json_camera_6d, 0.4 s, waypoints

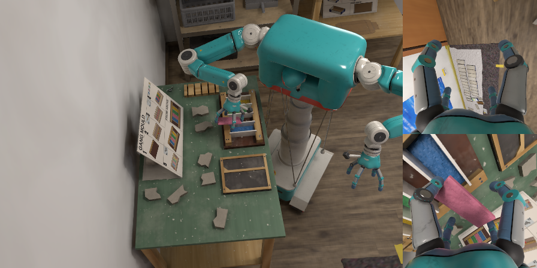R 132 -65 1739, -12 75 66, -97 6 -24, 113, tips 0 -64 123, 53 0 124, 0 62 123, -53 0 125. L 646 182 1453, 0 88 48, -59 -39 71, 124, tips 0 69 123, 68 0 123, 0 -69 123, -68 0 124. Base. Camera 1509, -11 -56 -82
{"right": {"position": [0.132, -0.065, 1.739], "rotation": [0.216, 0.664, -0.715, -0.969, 0.055, -0.241], "gripper": 0.113, "thumb": [0.000, -0.064, 0.123], "index": [0.053, 0.000, 0.124], "middle": [0.000, 0.062, 0.123], "ring": [-0.053, 0.000, 0.125]}, "left": {"position": [0.646, 0.182, 1.453], "rotation": [-0.806, 0.280, -0.521, -0.592, -0.387, 0.707], "gripper": 0.124, "thumb": [0.000, 0.069, 0.123], "index": [0.068, 0.000, 0.123], "middle": [0.000, -0.069, 0.123], "ring": [-0.068, 0.000, 0.124]}, "base": [0.000, 0.000, 0.000]}

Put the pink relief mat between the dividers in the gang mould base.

{"right": {"position": [0.164, -0.097, 1.778], "rotation": [0.056, 0.815, -0.577, -0.982, -0.058, -0.178], "gripper": 0.098, "thumb": [0.001, -0.057, 0.125], "index": [0.052, 0.000, 0.124], "middle": [0.001, 0.052, 0.124], "ring": [-0.053, 0.000, 0.125]}, "left": {"position": [0.646, 0.182, 1.453], "rotation": [-0.806, 0.280, -0.521, -0.592, -0.387, 0.707], "gripper": 0.124, "thumb": [0.000, 0.069, 0.123], "index": [0.068, 0.000, 0.124], "middle": [0.000, -0.068, 0.123], "ring": [-0.067, 0.000, 0.124]}, "base": [0.000, 0.000, 0.000]}
